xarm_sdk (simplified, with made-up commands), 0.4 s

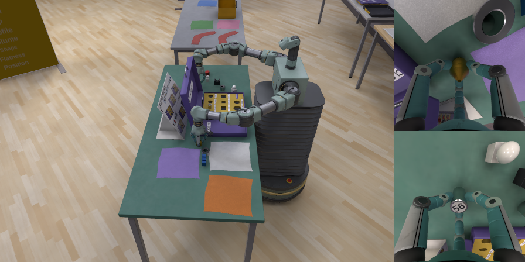R 649 -320 43, 0 0 -100, -86 51 0, 26, tips 0 -22 146, 18 10 146, -18 10 146. L 611 377 28, 0 0 -100, 0 100 0, 32, tips 0 24 147, 21 -12 146, -21 -12 146. Base. Camera 485 1786 1354, 7 -75 -66, -100 -7 -4
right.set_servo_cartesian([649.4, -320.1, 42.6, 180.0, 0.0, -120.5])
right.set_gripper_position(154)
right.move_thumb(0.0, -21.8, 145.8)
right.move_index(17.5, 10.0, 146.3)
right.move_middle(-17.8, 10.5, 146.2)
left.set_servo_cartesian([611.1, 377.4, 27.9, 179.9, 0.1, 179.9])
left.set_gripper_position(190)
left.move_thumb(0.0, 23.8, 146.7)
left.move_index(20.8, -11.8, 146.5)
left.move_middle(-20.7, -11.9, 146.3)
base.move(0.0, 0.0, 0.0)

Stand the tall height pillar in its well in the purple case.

right.set_servo_cartesian([645.7, -317.8, 84.7, 180.0, 0.1, -120.5])
right.set_gripper_position(66)
right.move_thumb(0.0, -6.1, 138.4)
right.move_index(-2.3, -1.4, 134.3)
right.move_middle(1.9, -1.1, 134.3)
left.set_servo_cartesian([611.1, 376.9, 28.5, 180.0, 0.1, 179.8])
left.set_gripper_position(103)
left.move_thumb(0.0, 5.8, 139.0)
left.move_index(1.3, -0.1, 136.0)
left.move_middle(-1.7, 0.0, 135.4)
base.move(0.1, -0.2, 0.0)
